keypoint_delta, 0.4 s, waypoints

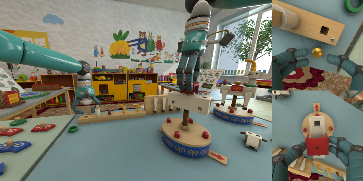R 169 46 302, 0 100 0, -73 0 -68, 43, tips 0 -31 145, 12 30 146, -12 30 146. L -259 225 480, 1 100 0, -88 1 -47, 34, tips 0 26 129, 12 -25 131, -12 -25 131. Base. Head 6 12. Camera 248, 0 21 98, 100 0 0

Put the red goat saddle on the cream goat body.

R503507497481500493505499514t500506499i500496499m500496499 L500500500496500498504500502t500501500i500500500m500500500 B500500500
